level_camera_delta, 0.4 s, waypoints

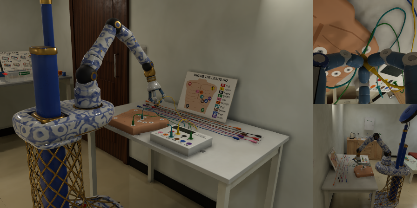R 24 482 1675, 28 94 -20, 75 -35 -56, 10, tips 0 -11 131, 12 6 132, -12 6 132. Base. Camera 614, 1 28 96, 100 -3 0

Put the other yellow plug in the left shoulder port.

R530523443482500476490t500499500i494499496m506500496
